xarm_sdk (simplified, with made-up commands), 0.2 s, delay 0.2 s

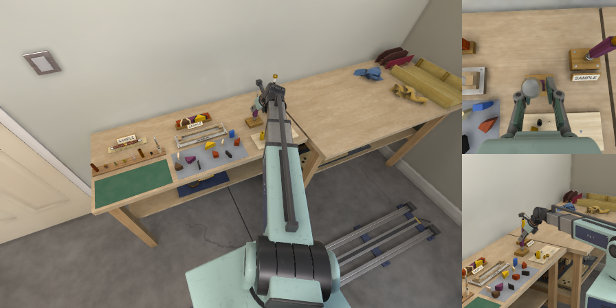R 761 -311 109, 58 0 -82, 0 -100 1, 27. Camera 23 141 838, 56 -23 -80, -39 -92 0
arm.set_servo_cartesian([761.2, -310.9, 109.3, 179.6, -35.3, 0.2])
arm.set_gripper_position(238)

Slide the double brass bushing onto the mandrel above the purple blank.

arm.set_servo_cartesian([751.5, -311.1, 109.9, 179.6, -35.3, 1.2])
arm.set_gripper_position(268)
